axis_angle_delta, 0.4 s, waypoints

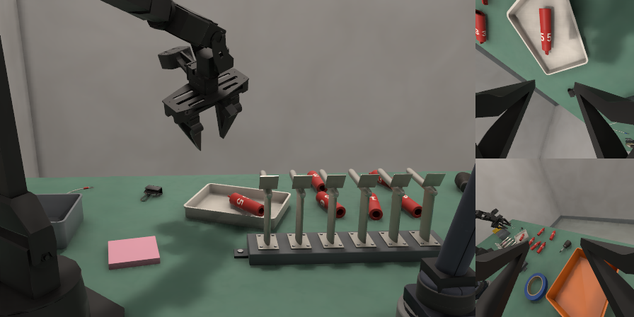R 266 -487 307, 67 66 -34, 57 -75 -32, 66. L 394 239 151, 43 -3 -90, -50 83 -26, 50. Camera -455 289 383, 95 -11 -30, -12 -99 0

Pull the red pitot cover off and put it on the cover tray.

done
